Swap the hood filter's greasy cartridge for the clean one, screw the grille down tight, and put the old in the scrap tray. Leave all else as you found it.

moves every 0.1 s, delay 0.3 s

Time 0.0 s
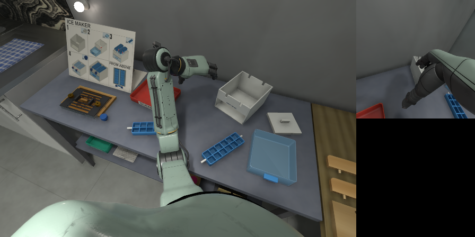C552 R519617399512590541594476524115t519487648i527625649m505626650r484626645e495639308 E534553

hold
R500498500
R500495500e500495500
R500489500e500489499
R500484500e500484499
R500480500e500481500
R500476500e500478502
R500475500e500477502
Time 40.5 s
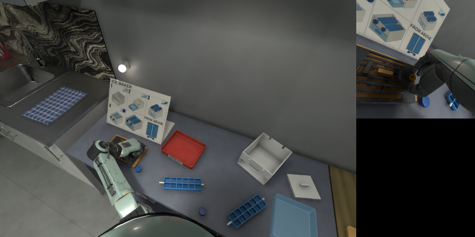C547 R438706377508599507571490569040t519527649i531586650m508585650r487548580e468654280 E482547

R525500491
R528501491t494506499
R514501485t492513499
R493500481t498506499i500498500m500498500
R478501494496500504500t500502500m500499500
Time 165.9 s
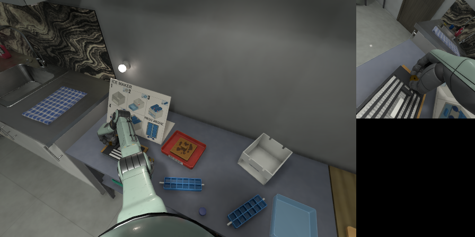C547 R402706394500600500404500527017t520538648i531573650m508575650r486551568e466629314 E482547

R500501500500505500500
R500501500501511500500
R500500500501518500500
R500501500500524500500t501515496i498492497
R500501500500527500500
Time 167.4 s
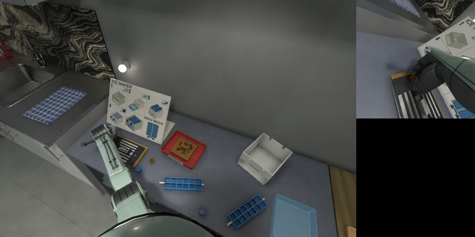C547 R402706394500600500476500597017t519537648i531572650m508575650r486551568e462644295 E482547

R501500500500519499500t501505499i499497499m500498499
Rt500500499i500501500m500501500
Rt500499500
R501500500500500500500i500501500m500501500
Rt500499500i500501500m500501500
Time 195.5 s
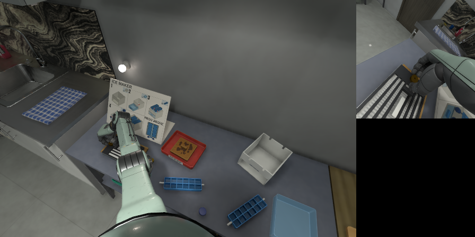C547 R401708395500600500404500527029t519532648i530581650m508580650r486549580e465628315 E482547

Rt500501500i500498500m500499500
Rt500505500i500495500m500496500
Ri500495500
Ri500494500m500495500
Rt500499500i500494500m500495500
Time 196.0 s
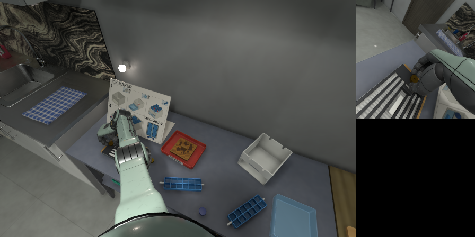C547 R401707395500600500402500518028t519533648i530580650m508580650r486549580e464622319 E482547

Ri500499500m500495500
R500500500t500501500i500498499m499500500
Rt501511497i499495498m500498498r500500499
Rt502521494i499490497m500494497r500500496
Rt502524493i498488496m500491496
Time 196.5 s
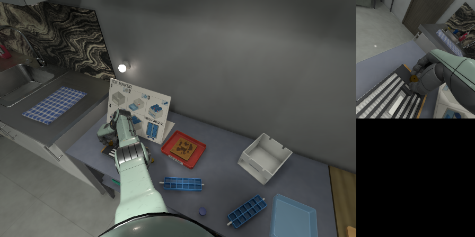C547 R401707395500600500402500519022t519533649i531574651m508573650r486549580e464622319 E482547

Rr500500496
R500500500500506500500i498488496r500500497
R500500500500513500500t503521493r500500497
R500499500500516500500t503522493i498487496m499491496r500501497
R499499500500516500500t504523493i498486496m499490496r500501497
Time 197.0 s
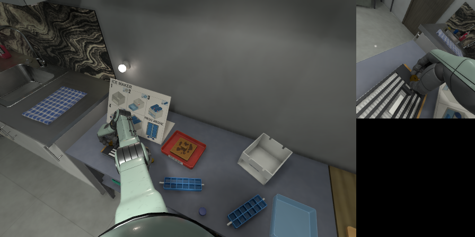C547 R401708395500600500402500520018t519537648i531574650m508573649r486549575e464622319 E482547

R499500500500519500500t504523492r500501497
R500500500500524500500t504524492r500501497
R500500500500526500500i497487495r500501497
R500500500501524500500
R500500500501519500500r500501498
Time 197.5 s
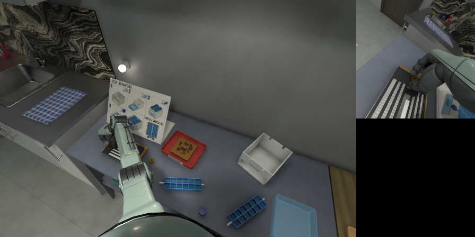C547 R401708395500600500414500551017t519537648i532573650m508573649r486550570e466635308 E482547

R500499500500512500500
hold
hold
hold
R500499500500511499500t503526491i497485495m500490496
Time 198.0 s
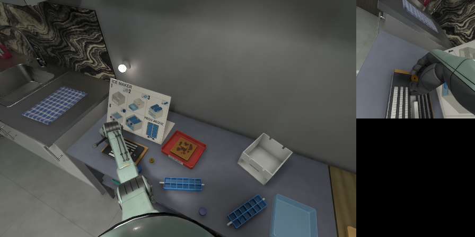C547 R401708395499600500437499577017t519537648i531573650m507573649r486551567e466643299 E482547

R500500500500523499500
R500500500500526500500
R500499500500527500500
R500500500500527500500
R500500500500527500500
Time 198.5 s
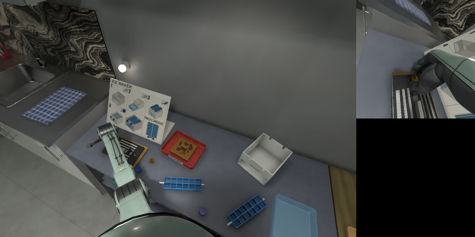C547 R401708395500600500455500589017t519537648i531574650m508573649r486551567e464644297 E482547

R500499500500528499500
R500500500500530499500
R500500500500529500500
R500499500500521500500
R500499500500513499500
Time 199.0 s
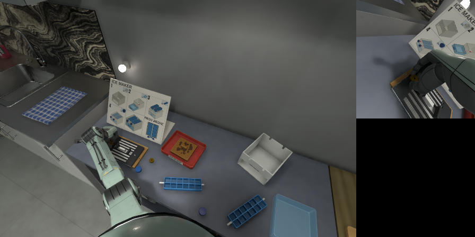C547 R401708395500600500507500600017t519537648i531573650m508573649r486551567e457641296 E482547

R500499500500506499500
R500499500500502500500
hold
hold
Rt502519494i498489496m500493497
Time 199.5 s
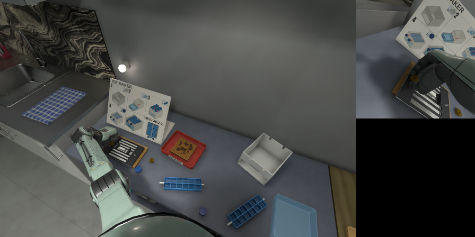C547 R401708395500600501535499594017t519537648i531573650m508573649r486551567e449633300 E482547

Rt501506499i500497499m500498499
Rt500499500i500501500m500501500
hold
R500500500i500501500m500501500
Rt500500499m500501500
Rt500497500i500503500m500503500
Rt500496500i499506500m500506500r500499504
Ri500505499m500505500r500497507
Rt500499500r500497508
R500500500499498500500t500501500i501500500r500498507
R500500499499491500500r500500506
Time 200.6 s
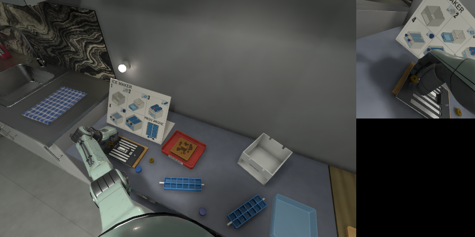C547 R401707395500600501535499594025t519533648i531577650m508576649r486551567e448633300 E482547

R501500499500484500500i500499500
R501500499501478500500
R501499501501473500500
R501500501500471500500
R500500500500472501500
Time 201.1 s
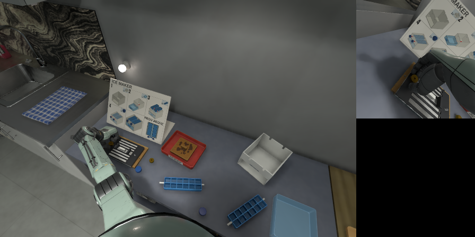C547 R401708394500600500523500597030t519532649i531580650m508580649r486548579e452637298 E482547

R500500500500473501500
R501501500500473500500
R500500500500473501500
R500500500499474501500
R501500501499474500500
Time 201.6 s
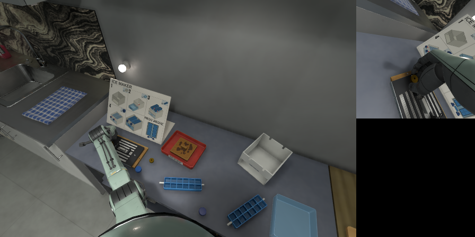C547 R401707394500600501470500595029t519532649i531580650m508580649r486549579e462644295 E482547

R500500501500473500500
R500500500500473501500
R501499500499477501500
R501500500499481500500
R500500500499483500500
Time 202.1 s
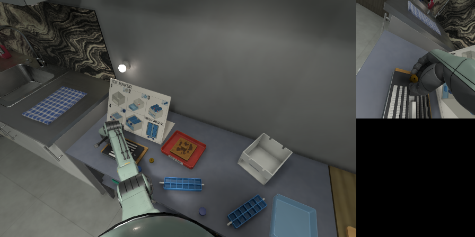C547 R401707395501600501431500572029t519532649i531580650m508580649r486549579e466641301 E482547

R500500500500484500500
R500500500500484500500
R500500500499484500500
R500499500500487500500
R501499500500493500500
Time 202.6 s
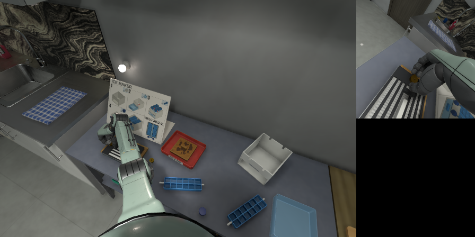C547 R401707395500600501407500536029t519532649i531580650m508580649r486549579e466632311 E482547

hold
R500499500
Rt500503500i500498500m500498500
Rt500504500i500496500m500496500
Rt500504500m500496500
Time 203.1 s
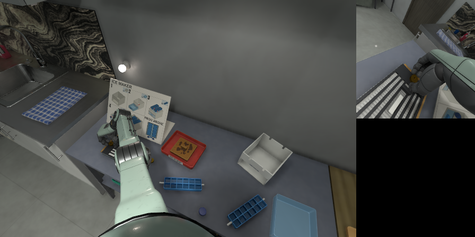C547 R401707395500600500402500518029t519532649i531580650m508580649r486549579e464622319 E482547

Rt500504500i500496500m500496500
Rt500499500i500496500m500496500
Ri500496500m500496500
Rt501504499i499499500m500499500
Rt502515496i499495498m500495497r500500498
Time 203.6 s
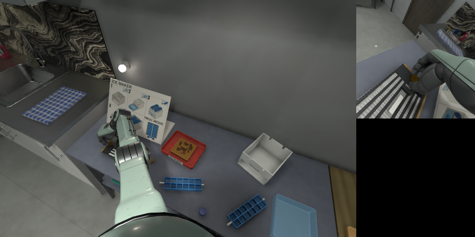C547 R401707395500600500402500518022t519535649i531576650m508577650r486549579e464622319 E482547

Rt502524493i498491497m500491496r500500496
Rt502525492i498489496m500489495
R499500500500503500500i498488496r500500496
R499500500500510500500m499489495r500500497
R499499500500515500500t503524492r500500497
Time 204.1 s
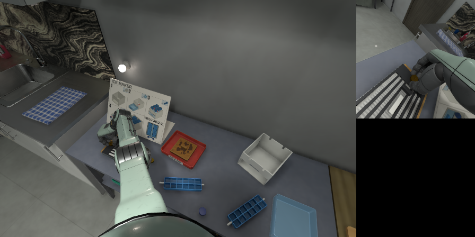C547 R401708394500600500402500518018t519537648i531574650m508574649r486549578e464622319 E482547

R500499500500517500500r500501497
R500500500500518500500
R500500500501522500500r500501497
R500499500501526500500
R499499500500526500500m500489496r500501497
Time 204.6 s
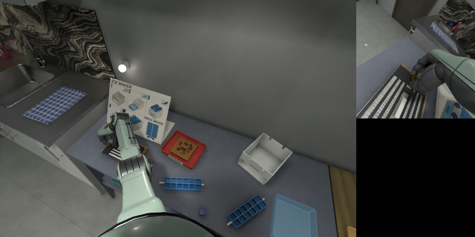C547 R401708394500600500407500537016t519538648i531573649m508574649r486549572e466632311 E482547

R499500501500520500500
R500499500501514500500
R500499500501508500500
R499500501500502500500r500501499
hold
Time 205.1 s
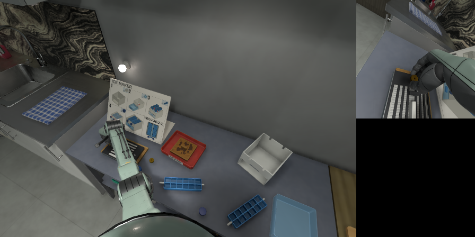C547 R401708394500600500429500571016t519538648i531573649m508574649r486550569e466642301 E482547

hold
R500500500500511500500t503525491
R500500500500523500500
R500499500500524500500t503526491i498488496m499488495
R500499500500517500500
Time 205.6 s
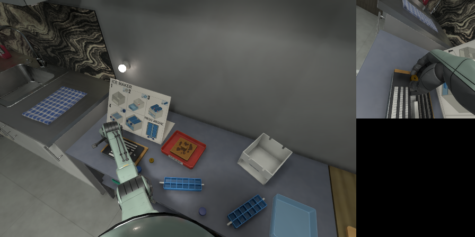C547 R401708395500600500437500577016t519538648i531573650m508574649r486552567e465643299 E482547

R500500501500510500500
hold
hold
R500500500500512500500
R500500500500524500500
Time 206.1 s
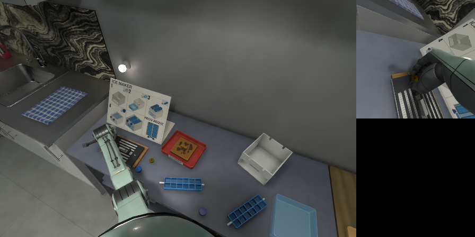C547 R401708395499600500466500594016t519538648i531573650m507573649r486552567e463644296 E482547

R500500500500524499500
R500499500500516499500
R500499501500509500500
R500499501500504500500
hold
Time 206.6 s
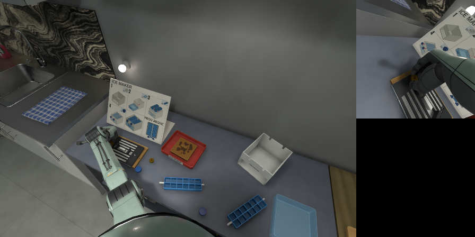C547 R401708394499600500493500600016t519538648i532573650m507573649r486552567e458642295 E482547

hold
R500500500500513500500
R501500500500526500500
R500500500500524500500
R500500500500515500500
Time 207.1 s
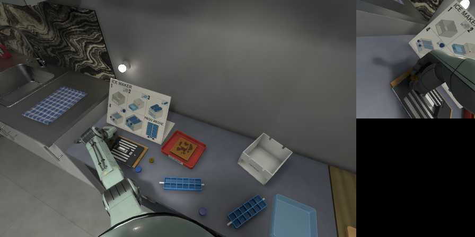C547 R401707394500600500501500600016t519538648i532573650m507573649r486552567e457641296 E482547

R501500500499508500500
hold
hold
R501500500500500499500t502519494i498491497m500493497
Rt500505499i499497499m500498499
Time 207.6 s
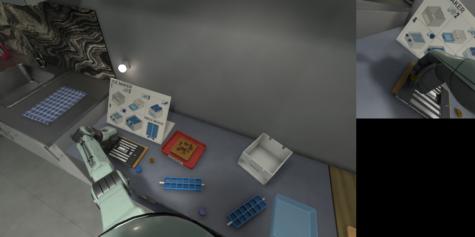C547 R401708395499600501534500594016t519538648i532573650m507573649r486552567e449634300 E482547

R501500500500500500500t500499500i500501500m500501500
hold
Ri500501500m500501500
Rt500500499i500501500
R500500500t500498500i500503500m500503500
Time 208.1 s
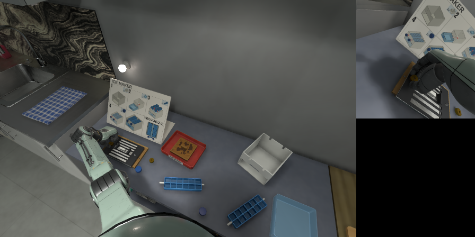C547 R401707395500600500535500594018t519537649i532574650m507574650r486552567e449633300 E482547

Rt500496500i499505500m500505500r500498504
Rt500495500i499506500r500497507
Rt500498500i499503500m501503500r500497508
R500500500500498500500r500499507
R500500500500491500500t501501500i500499500r500500506
R500500500500484500500
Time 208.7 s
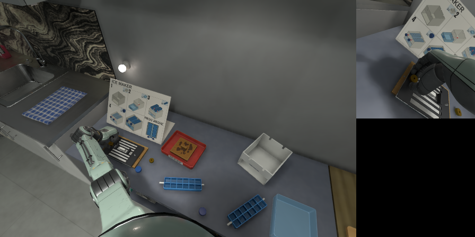C547 R401708395500600500535500594028t519532649i531580650m507579650r486550571e449633300 E482547

R501500500500478500500
R501499500500473500500
R501500500500471501500
R500500500500472501500
R500500500500473501500
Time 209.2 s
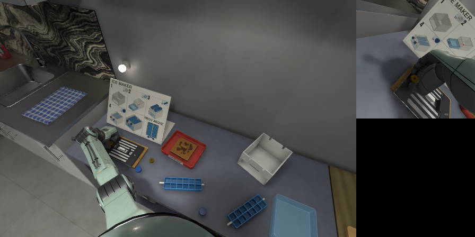C547 R401708395500600500513500599029t520532648i531580650m508580650r486548579e454639297 E482547

R501500501500473500500
R501500500500473500500
R500500500500474501500
R500500500500474501500
R500500500500473501500
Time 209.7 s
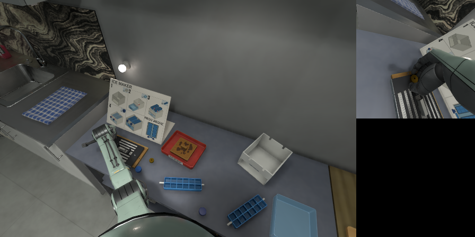C547 R401707394500600500465500594029t520532648i531580650m508580650r486549579e463644296 E482547

R501500500499473500500
R501500501499477500500
R500500500499481501500
R500500500499483501500
R500500500500484500500
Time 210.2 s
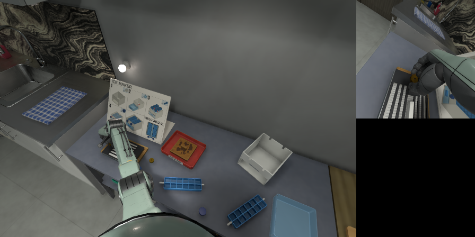C547 R401707395500600501420500560029t520532648i531580650m508580650r486549579e466640304 E482547

R501500500500484500500
R501500500500484500500
R500499500500487500500
hold
R500499500500498500500
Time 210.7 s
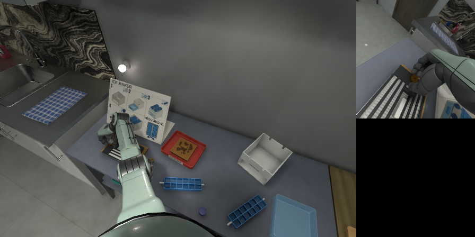C547 R401708395500600500405500530029t520533648i531580650m508580650r486549579e465629314 E482547

Ri500499500m500499500
Rt500503500i500496500m500496500
Rt500504500i500495500m500495500
Ri500495500m500495500
Rt500503500i500495500m500495500
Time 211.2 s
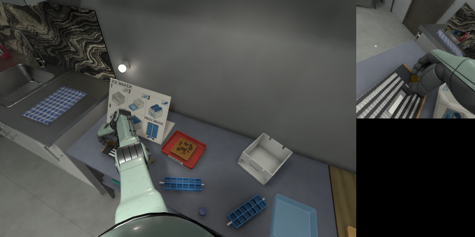C547 R401707395500600501402499518029t520533648i531580650m508580650r486549579e464622319 E482547

Rt500498500i500495500m500501500
Rt500502499i499499499m500499499
Rt501512497i499496498m499494497r500500498
Rt501519495i498492497m499491497r500500496
Rt501517495
